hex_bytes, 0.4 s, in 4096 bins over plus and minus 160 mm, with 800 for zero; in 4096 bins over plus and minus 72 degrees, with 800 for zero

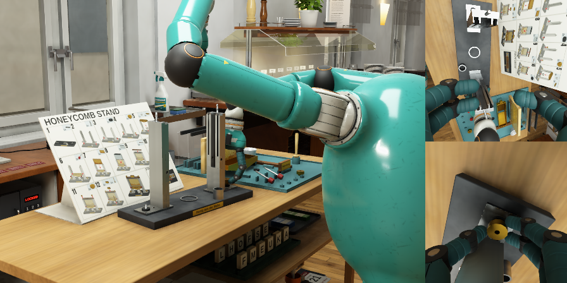R 41 426 1604, -14 98 -16, 95 9 -28, 22, tips 0 -20 145, 12 20 147, -12 18 146. L -71 115 1469, -19 95 25, -70 -31 65, 38, tips 0 28 129, 12 -27 131, -12 -27 131. Base. Camera 480, 0 19 98, 100 0 0

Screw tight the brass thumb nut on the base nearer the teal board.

7FE7FB7F57FE8047D4FB08008B77BE80075C7CE80075B7D8800800800800800800B27800800800800800800800800800800800800
